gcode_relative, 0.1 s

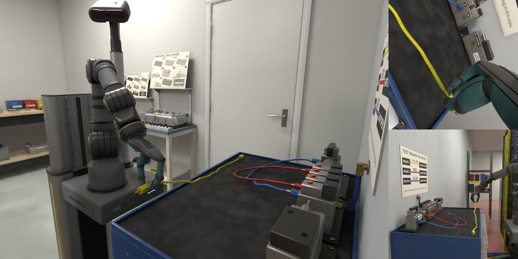R 418 -105 86, 2 -25 -97, 96 28 -6, 10, tips 13 26 104, 18 48 106, 3 49 105. Base. Camera 805 -433 324, -59 78 -20, 80 61 0

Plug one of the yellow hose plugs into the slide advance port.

G91 G1 X-1.4 Y0.8 Z0.6 A0.0 B0.0 C0.0 S0.0
M100 (base) 3.6 -2.3 0.0
